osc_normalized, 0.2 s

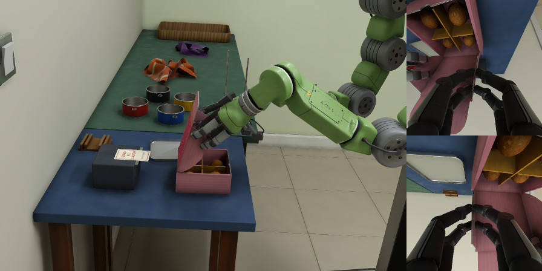R 631 -94 126, 90 -1 -44, -1 100 -5, 0, tips 18 -8 145, 18 4 144, -18 6 145, -18 -6 145. L 644 54 161, 64 -33 -69, 39 92 -8, 0, tips 19 8 146, 18 -4 146, -18 -7 146, -18 5 145. Base. Camera 821 1095 652, -16 -90 -42, -99 15 5

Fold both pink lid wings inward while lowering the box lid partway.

[-0.026, 0.034, -0.022, 0.076, -0.116, -0.207, 1.00, 0.000, 0.000, 0.000, 0.000, 0.000, 0.000, 0.000, 0.001, 0.006, 0.000, 0.000, 0.000, -0.050, -0.025, -0.030, -0.117, -0.089, 0.204, 1.00, 0.000, 0.000, 0.000, 0.000, 0.000, 0.000, 0.000, 0.000, 0.000, 0.000, 0.000, 0.000, 0.000, 0.000, 0.000]
